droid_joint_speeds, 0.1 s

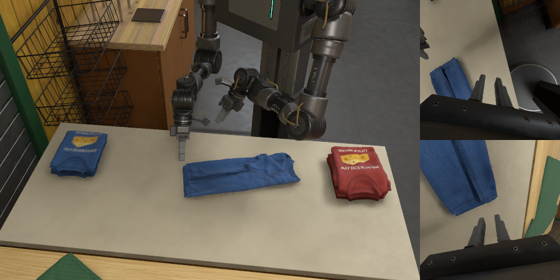R joints 6 -6 -23 93 -15 -67 -100, 506 2 110, 45 35 -82, 54 63 57, 22. L joints 30 16 -102 119 6 -87 16, 263 -26 121, 38 -27 -88, -92 -16 -35, 22. Torso joints 936. Base. Camera 1210 798 1205, -53 -49 -69, -68 74 0

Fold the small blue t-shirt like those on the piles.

[0.07, -0.03, -0.09, -0.11, 0.02, 0.03, 0.00, 0.80, 0.03, -0.02, -0.04, -0.01, 0.03, -0.05, 0.09, 0.80, 0.000, 0.000, 0.000, -0.10]
